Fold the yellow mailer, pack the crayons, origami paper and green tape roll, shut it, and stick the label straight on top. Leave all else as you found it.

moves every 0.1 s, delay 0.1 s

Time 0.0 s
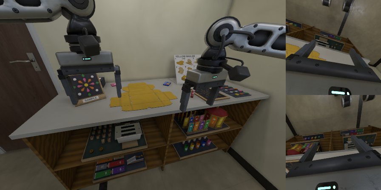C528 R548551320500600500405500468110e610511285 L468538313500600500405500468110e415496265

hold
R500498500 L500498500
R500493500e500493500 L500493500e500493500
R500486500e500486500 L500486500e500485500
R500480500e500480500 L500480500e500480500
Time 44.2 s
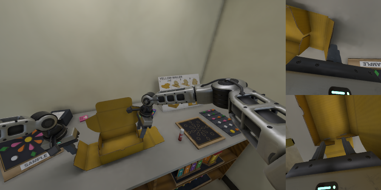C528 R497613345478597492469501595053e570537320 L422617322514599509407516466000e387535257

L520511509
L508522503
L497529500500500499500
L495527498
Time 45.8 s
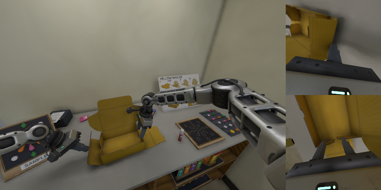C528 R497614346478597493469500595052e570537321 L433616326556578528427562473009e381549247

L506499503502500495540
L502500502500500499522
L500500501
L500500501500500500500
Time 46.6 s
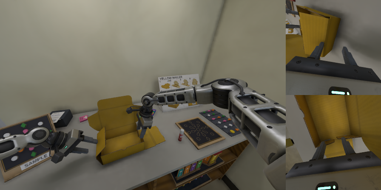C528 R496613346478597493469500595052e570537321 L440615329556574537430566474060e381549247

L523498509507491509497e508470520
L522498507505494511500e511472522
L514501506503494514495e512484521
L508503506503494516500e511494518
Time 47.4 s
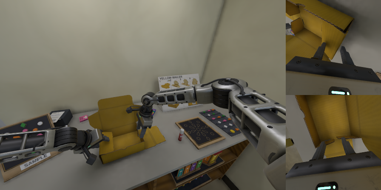C528 R496613346478597493469500595052e570537321 L449615333514583554413536468043e391539262

L497514502499498519492
L496514502500499520500
R502515500 L493515501500499520488
L493512501500499518500
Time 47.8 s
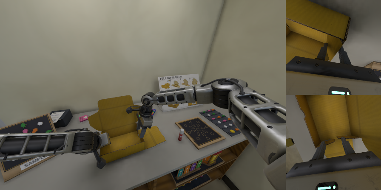C528 R496613346478597493469500595052e570537321 L449619333490583555406511466026e399540271

L489512500500499516490e517501513
L486512499500499513500e512500509
Re497503501 L485511498499499509500
L485510498498498506500
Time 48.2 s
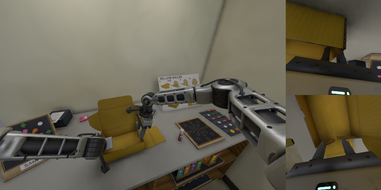C528 R496613346478597492469500595051e570537321 L447621333477578558406496467019e404540275

hold
hold
hold
hold
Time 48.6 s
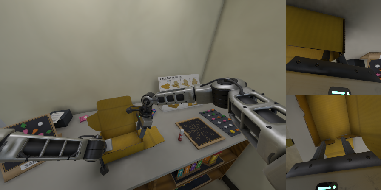C528 R496614346478597493469500595051e570537321 L446622332475578557406494466018e405541275

hold
hold
hold
hold
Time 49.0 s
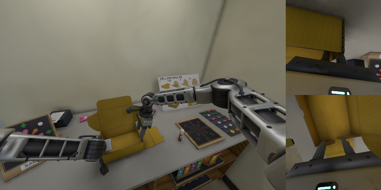C528 R496614346478597492469500595051e570537321 L445622332474578557406494466018e405541275

hold
hold
hold
hold
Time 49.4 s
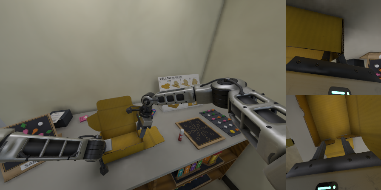C528 R496614346478597492469500595051e570537321 L445622332474578557406494466018e405541275

hold
hold
L497505502499500500500
L498506504
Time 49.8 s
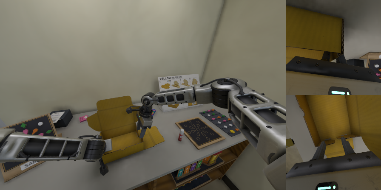C528 R496614346478597492469500595051e570537321 L445623332475578557406494466017e405541275

L499507506499500499503
R503513500 L500506506
R503501500
R502490501501500499540 L499503502500500500500
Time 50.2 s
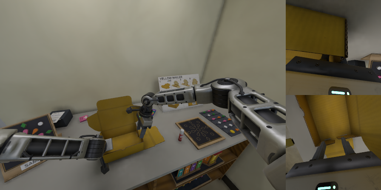C528 R497613345479597492469501595053e570536320 L446624334476579556406495466021e406542275

R499488508501499500540
R497493513501497500540
R498499510501498500511 L499502500500500500497
R499502504
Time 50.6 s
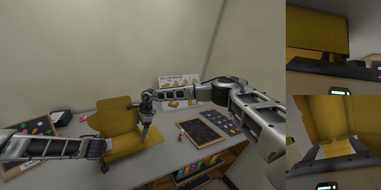C528 R497610348479598492467500594100e569535320 L446624334476579557406495466021e405542274

R500507501
R500513501500500500488
R500513500
R500510499500500500482 L499502500
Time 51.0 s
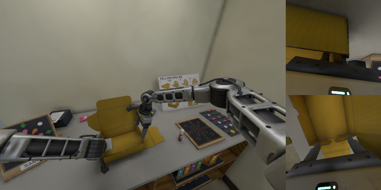C528 R496613349479597492467500594088e568537321 L446624334476579557406496466019e405542275

R501513499
R502514499
R502514498
hold
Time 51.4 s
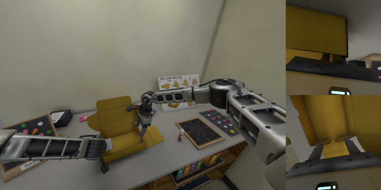C528 R496613349478597494467498594069e569537321 L445624334476579557406495466018e405542275

hold
R503515497498500498486
R503515496
R504516495
R504514495
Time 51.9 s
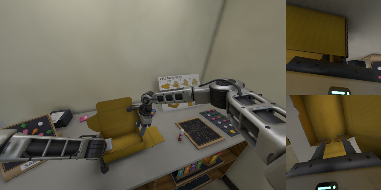C528 R496614349478597494467498594054e569538321 L446624334476579557406495466018e405542275

hold
hold
L497500499499499501497
L495499497499499502500
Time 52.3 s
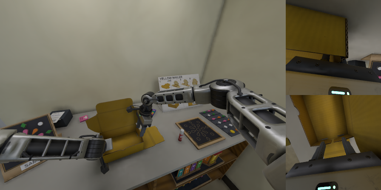C528 R496614349478597494467498594054e569538321 L446624334476579557406495466018e405542275

L495500496499499502497
L494502497500499501497
L493506499500499501500
L493509499499499502497
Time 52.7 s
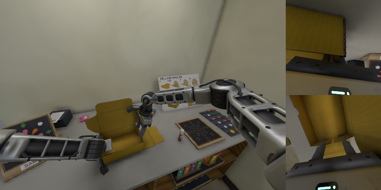C528 R496614349478597494467498594054e569538321 L445624333475579556406494466014e405542274

L492513499498499503500
L491517499498500504497
L491520499498500505500
L491523499
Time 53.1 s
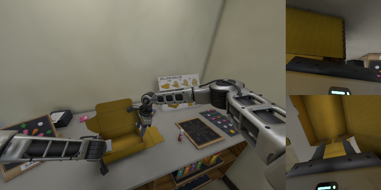C528 R496614349477597494467498594054e569538321 L444625333472579555407491465014e406543276

L493524499499500502500
L494524500501500499500
R502513496 L495524500502500498500
L496523501502500498500
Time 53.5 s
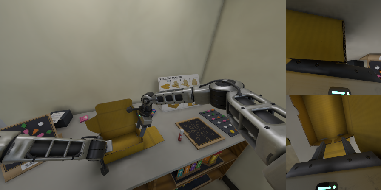C528 R496614349478597494467498595054e568538321 L444626333474580554407493465013e405544275

R502513496
L495522502
hold
hold
R505502495 L497516503504501501504
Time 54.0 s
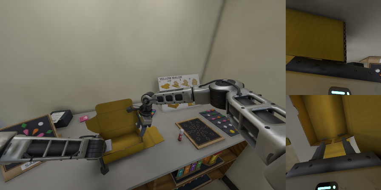C528 R496614349478597494467498595054e568538321 L445627333476581553407495465013e404544275

R511490495499496498460 L499512504504501500500
R522482500503482498460 L499510504
R532480506506467498460
R539486512506459497485
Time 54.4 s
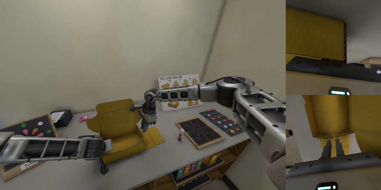C528 R505607348483598493445496583010e576535319 L445626333478581554406497466017e404544274

R540492516506457496500e515492494
R539500520507457496500 Le505506503
R536507522507457496500
R532518523506457496500
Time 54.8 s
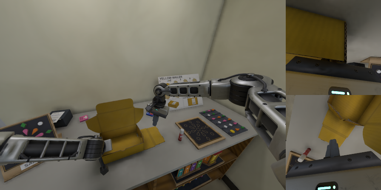C528 R522606355492600495406495534000e582533316 L445626333478580555406497466017e404543274

R526528522506457496500
R519536519507457497500
R512538515507460497500
R506525508504475498500
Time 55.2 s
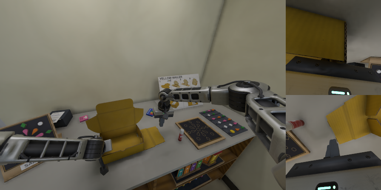C528 R531619363498600502404499473000e582540317 L445626333478580555406497466017e404543274

R501510503502491499500
hold
hold
R500501502
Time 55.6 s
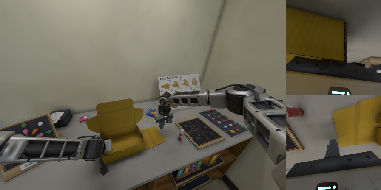C528 R531621363499600504406500466000e582541317 L445626333478580555406497466017e404543274

hold
R500507499
R501518495499501500500
R501523494
R500517498500501500500
R497509499
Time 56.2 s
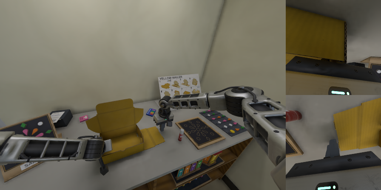C528 R532628361499600503406500467000e581544317 L445626333478580555406497466017e404543274

R494504499
R493502499
R495501500
R496497500499500502500
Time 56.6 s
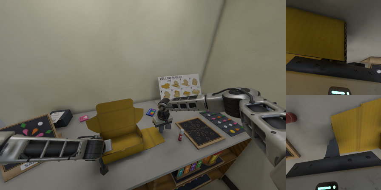C528 R530629361499600504406501467000e580544317 L445626333478580555406497466017e404543274

R496490500498500504500
R494484499497500506500
R491481498497499507500
R486480496497499508500e507491497
